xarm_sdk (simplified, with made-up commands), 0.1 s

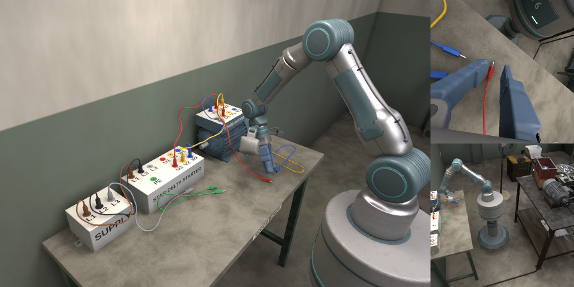R 435 49 64, -50 0 -87, -50 82 28, 27. Base. Camera -196 765 731, 70 -50 -52, -56 -83 4
arm.set_servo_cartesian([434.8, 49.1, 64.3, 161.9, -24.0, -141.1])
arm.set_gripper_position(255)
base.move(0.0, 0.0, 0.0)

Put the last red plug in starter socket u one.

arm.set_servo_cartesian([434.7, 49.2, 50.2, 161.8, -23.7, -141.2])
